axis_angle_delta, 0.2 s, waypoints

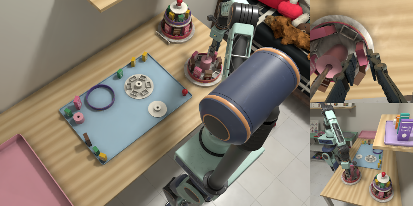R 415 -439 115, 0 0 -100, 16 -99 0, 27. Base. Camera -136 499 1374, 36 -34 -87, -66 -75 2

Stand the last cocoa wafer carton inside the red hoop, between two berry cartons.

position: 0.0 0.0 4.7; rotation: 0.08 -1.00 -0.03 0.4
base: 0.0 0.0 0.0
